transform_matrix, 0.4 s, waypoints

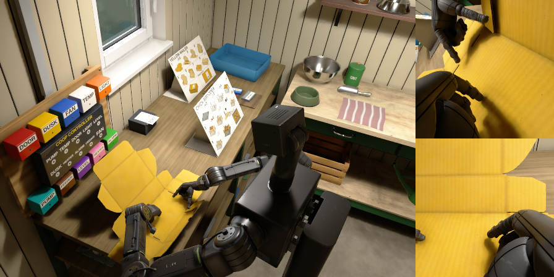R 464 -79 30, 4 65 -76, 98 -18 -10, 60, tips 14 -10 103, 13 89 104, 5 37 63, -9 34 56, -18 33 50. L 504 72 12, 18 -1 -98, -2 100 -1, 58, tips 11 10 102, 13 -85 104, 5 -37 63, -9 -34 56, -18 -33 50. Base. Camera -116 712 1210, 39 -66 -64, -83 -55 6
right matrix: 0.206 0.978 0.041 0.464 0.740 -0.183 0.648 -0.079 0.641 -0.103 -0.761 0.030; gripper: 0.060; thumb: 0.014 -0.010 0.103; index: 0.013 0.089 0.104; middle: 0.005 0.037 0.063; ring: -0.009 0.034 0.056; little: -0.018 0.033 0.050
left matrix: -0.983 -0.021 0.185 0.504 -0.023 1.000 -0.008 0.072 -0.185 -0.012 -0.983 0.012; gripper: 0.058; thumb: 0.011 0.010 0.102; index: 0.013 -0.085 0.104; middle: 0.005 -0.037 0.063; ring: -0.009 -0.034 0.056; little: -0.018 -0.033 0.050
base: 0.000 0.000 0.000

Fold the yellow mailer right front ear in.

right matrix: 0.214 0.970 0.115 0.497 0.711 -0.236 0.663 -0.107 0.670 -0.060 -0.740 0.054; gripper: 0.062; thumb: 0.012 -0.012 0.103; middle: 0.005 0.036 0.063; ring: -0.009 0.034 0.055
left matrix: -0.984 -0.023 0.176 0.503 -0.023 1.000 0.004 0.074 -0.176 0.000 -0.984 0.001; gripper: 0.043; thumb: 0.016 0.006 0.103; index: 0.015 -0.075 0.107; ring: -0.009 -0.033 0.056; little: -0.017 -0.033 0.050
